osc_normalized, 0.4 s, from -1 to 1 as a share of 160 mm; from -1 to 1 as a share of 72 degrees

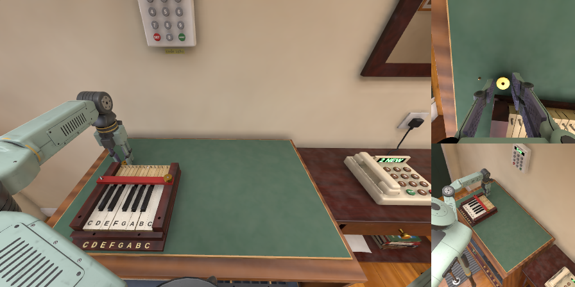R 815 114 42, 0 0 -100, -30 -95 0, 34. Base. Camera 234 -34 517, 71 -31 -64, -40 -92 0

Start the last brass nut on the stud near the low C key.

[0.000, 0.000, -0.051, 0.000, 0.000, 0.000, 0.43, 0.000, 0.000, 0.000]
